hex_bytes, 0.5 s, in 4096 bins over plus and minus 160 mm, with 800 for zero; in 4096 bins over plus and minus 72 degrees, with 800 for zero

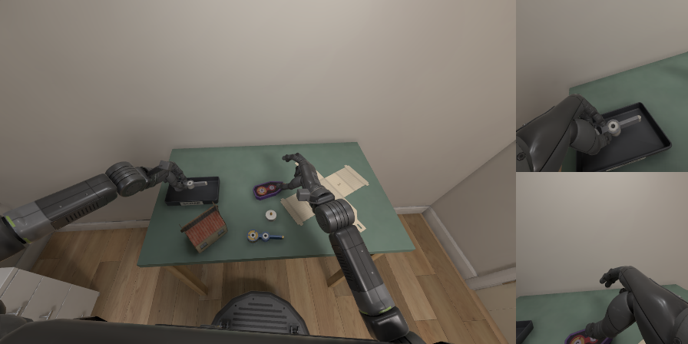R 84 505 416, -63 59 51, 29 -43 86, 78, tips 15 0 124, 23 93 125, 6 94 125, -10 40 65, -21 39 59. L -266 587 432, 39 92 5, 14 -1 -99, 2, tips 16 -32 124, 16 -56 126, 7 -44 66, -10 -42 59, -22 -41 53. Base. Head 3 50. Camera 1452, 0 77 64, 100 0 0

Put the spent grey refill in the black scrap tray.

8018077E47D981680F2EC8008008008008008008008008008008008008008008008047FF801800800800FF8800800800800800800800800800800800800800800800800800800800800
